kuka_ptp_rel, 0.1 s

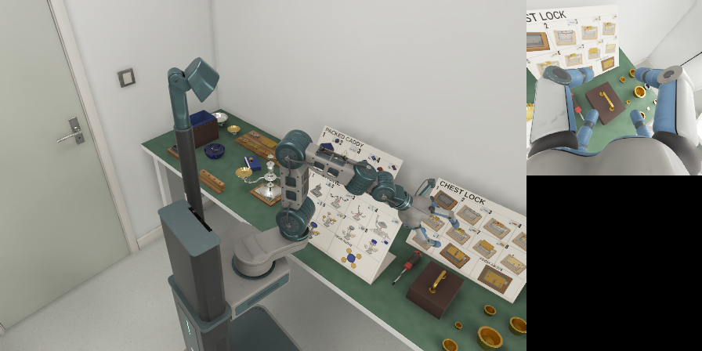R joints 10 53 -12 123 -19 19 107, 518 -379 1130, 60 -50 -62, -78 -53 -34, 95, tips 0 -57 158, 57 0 157, 0 57 158, -57 0 157. Torso joints 582. Base. Camera -441 -712 2001, 48 63 -62, 79 -61 0

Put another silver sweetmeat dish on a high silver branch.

PTP_REL {A1 -2.31, A2 -1.93, A3 2.35, A4 -2.50, A5 3.47, A6 -0.21, A7 1.56}
GRIP(95.9)
